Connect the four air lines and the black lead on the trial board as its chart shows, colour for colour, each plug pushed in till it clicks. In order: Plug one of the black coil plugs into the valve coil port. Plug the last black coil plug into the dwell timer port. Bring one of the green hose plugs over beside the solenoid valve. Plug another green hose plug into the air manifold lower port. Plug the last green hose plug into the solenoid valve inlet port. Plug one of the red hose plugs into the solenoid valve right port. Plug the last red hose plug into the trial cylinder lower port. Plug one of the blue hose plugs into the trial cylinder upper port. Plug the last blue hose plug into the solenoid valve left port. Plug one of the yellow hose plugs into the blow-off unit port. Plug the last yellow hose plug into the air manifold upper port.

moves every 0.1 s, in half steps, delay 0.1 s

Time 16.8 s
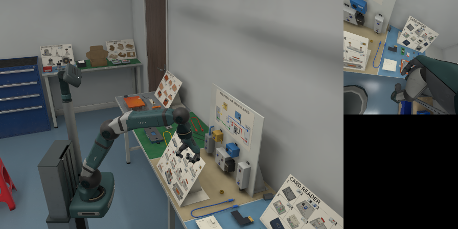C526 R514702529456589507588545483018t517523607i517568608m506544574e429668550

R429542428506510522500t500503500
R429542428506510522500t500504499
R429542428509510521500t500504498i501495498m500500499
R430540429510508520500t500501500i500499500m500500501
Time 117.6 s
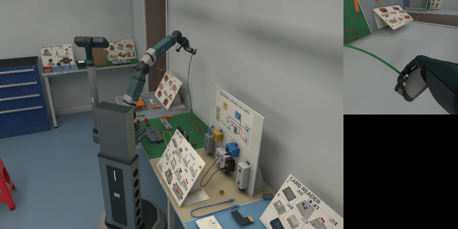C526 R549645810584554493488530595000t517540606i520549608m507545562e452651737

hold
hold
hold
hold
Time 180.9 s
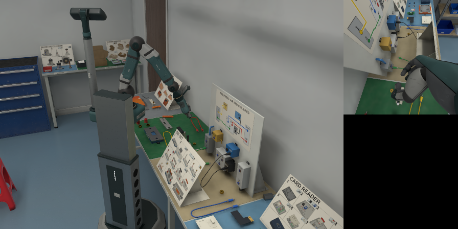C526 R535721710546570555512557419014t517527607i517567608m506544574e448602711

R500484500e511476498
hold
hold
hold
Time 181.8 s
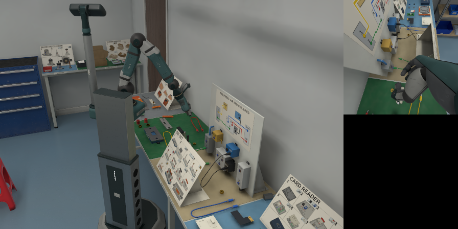C526 R535719709546570555512557418014t517527607i517567608m506544574e449599710

B483500506
B477500509
B471500511
B465499513
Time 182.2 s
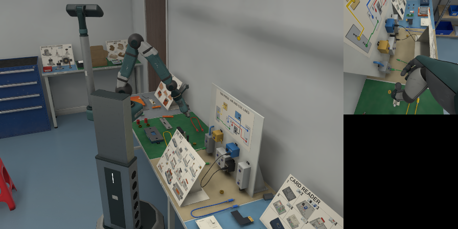C526 R531719703545570556514557419014t517527607i517567608m506544574e445599702

B460499515
B455499514
B450499514
R500500500 B445499516
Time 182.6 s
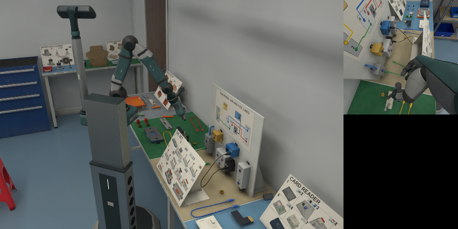C526 R523719690542570558517557419014t517527607i517567608m506544574e438599686

B441499517
B438499519
B435499520
B431498521
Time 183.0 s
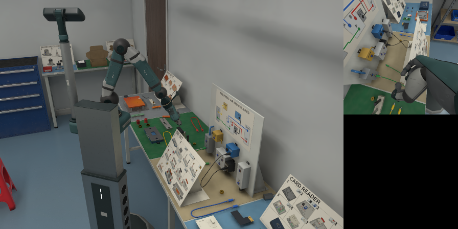C526 R513719671539570560522557421014t517527607i517567608m506544574e428599662

R500500500 B429498522
B427498521
B427499520
B426499521
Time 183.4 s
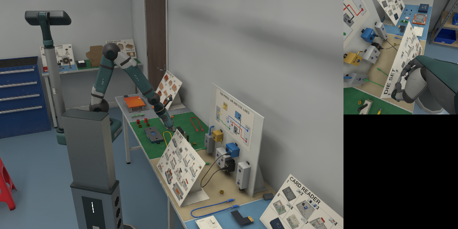C526 R503719649535569563527557422014t517527607i517567608m506544574e419599634

B426498523
B426498524
B427498521
B429499520
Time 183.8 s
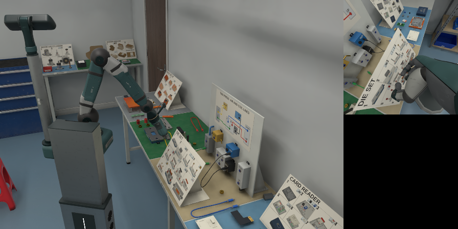C526 R495719628531569565532557424014t517527607i517567608m506544574e413599612

B431499520
B432498521
B435498521
B439499517
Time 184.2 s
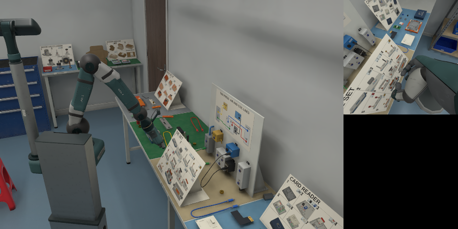C526 R488719606527569567537557426014t517527607i517567608m506544574e407599584

R502500501 B444499515
B448499516
B452499515
B457499512
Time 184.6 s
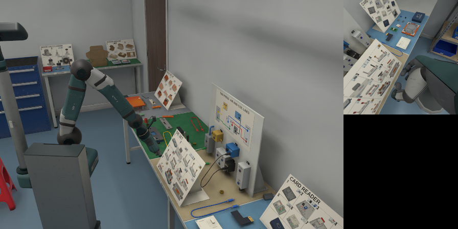C526 R483719585523570568541557428014t517527607i517567608m506544574e403599556

B463499511
B468499509
B474500507
B480500504
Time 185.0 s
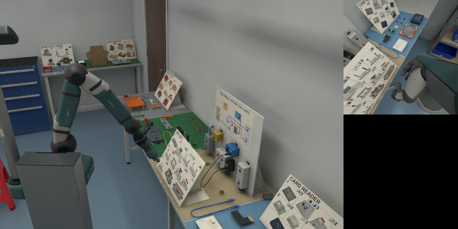C526 R481719574521569569543557430014t517527607i517567608m506544574e402599543

B486500504
B492500503
B498500500
B500500495
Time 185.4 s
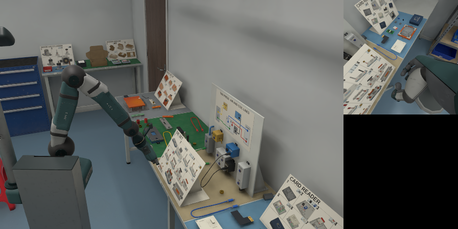C526 R480719571521569569543557430014t517527607i517567608m506544574e401599539

B500500487
B500500478
B501500469
R500500500 B500500461
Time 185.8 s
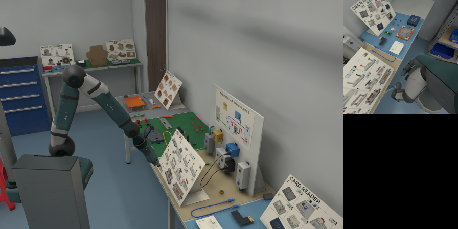C526 R484719564525569567539557427014t517527607i517567608m506544574e403599537

B500500454
R501500498 B500500448
B500500441
R500500500 B500500435
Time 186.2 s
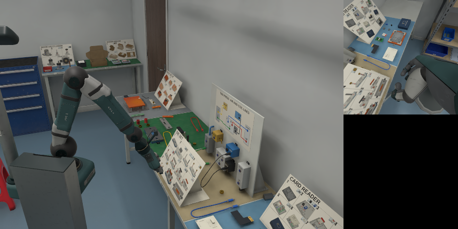C526 R490719547535570563527557422014t517527607i517567608m506544574e406599533

B500500431
B500500426
B500500423
R501500498 B500500420
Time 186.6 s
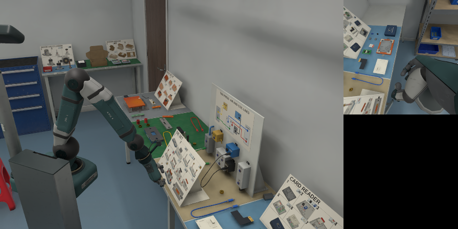C526 R494719522548570554509557418014t517527607i517567608m506544574e409599526

B500500418
B500500416
B500500416
B500500416
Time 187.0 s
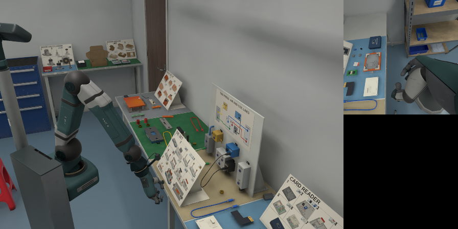C526 R492719493559570540489557418014t517527607i517567608m506544574e410599518

B500500418
B500500420
B500500423
B499500426
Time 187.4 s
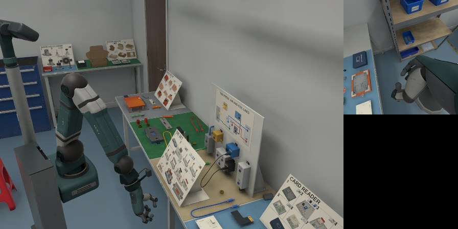C526 R483719466567570525470557423014t517527607i517567608m506544574e410599510

B499500431
B500500436
B500500442
B500500449
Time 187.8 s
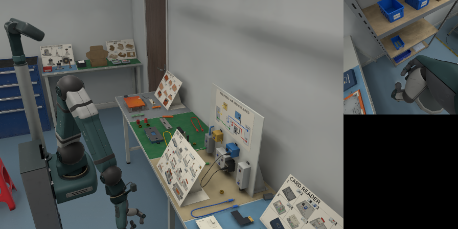C526 R471719447571570511455557431014t517527607i517567608m506544574e408599504

R499500502 B500500455
B500500462
B500500470
B500500478
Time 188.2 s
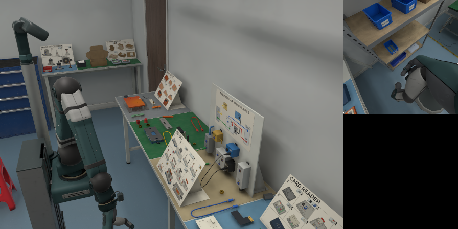C526 R462719437572570503447557437014t517527607i517567608m506544574e406599501

B500500486
R502500501 B500500493
B504500499
B512500501
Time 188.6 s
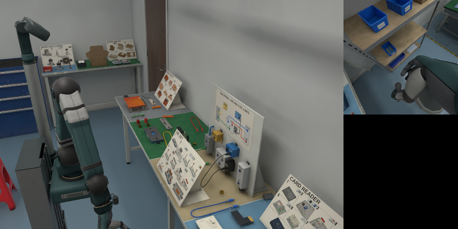C526 R460719434572569501446557438014t517527607i517567608m506544574e406599500

B522500501
R504500501 B531500501
B539500501
B547500501
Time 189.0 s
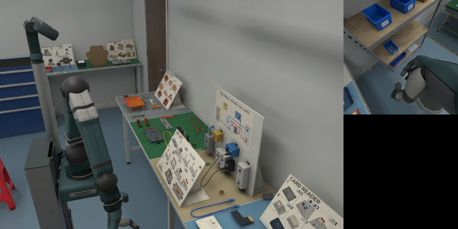C526 R472719438572569501446557438014t517527607i517567608m506544574e418599504

B553500501
B559500500
B564500500
B567500500
